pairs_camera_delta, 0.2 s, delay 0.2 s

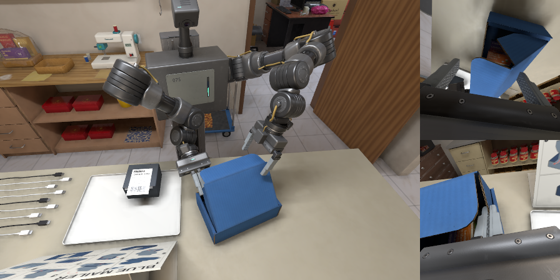R -24 168 673, 35 87 -34, -93 27 -25, 2. L 151 63 691, -33 78 54, 39 63 -67, 110. Base. Camera 1544, -1 -73 -68

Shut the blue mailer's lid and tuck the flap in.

R: position x=+0 y=+2 z=+1 rotation rx=+0.7 ry=-0.2 rz=+0.2 grip=+1 | L: position x=-36 y=+27 z=+1 rotation rx=+0.1 ry=-0.7 rz=+0.2 | base forward=+0 left=+0 turn_left=+0.0
